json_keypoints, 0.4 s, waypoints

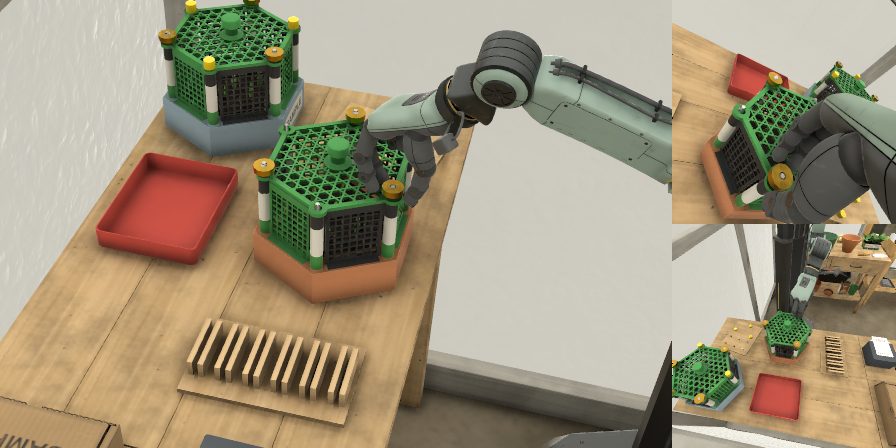R 342 -355 188, 0 -2 -100, 28 -96 2, 36, tips 19 29 149, 31 84 150, 8 84 150, -13 49 78. Camera 1018 432 1038, -44 -60 -67, -82 57 3
{"arm": {"points": [342.4, -353.6, 307.8, 334.7, -328.7, 187.4, 350.3, -382.3, 188.3], "thumb": [19.4, 28.9, 149.1], "index": [30.9, 83.7, 150.3], "middle": [7.8, 84.0, 150.1], "ring": [-13.3, 48.6, 77.9]}}

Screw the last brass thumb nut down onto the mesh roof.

{"arm": {"points": [340.0, -354.3, 307.4, 322.6, -335.6, 186.9, 359.8, -377.1, 188.0], "thumb": [19.5, 28.7, 149.1], "index": [30.9, 84.3, 150.2], "middle": [7.8, 83.6, 150.2], "ring": [-13.3, 48.5, 79.6]}}
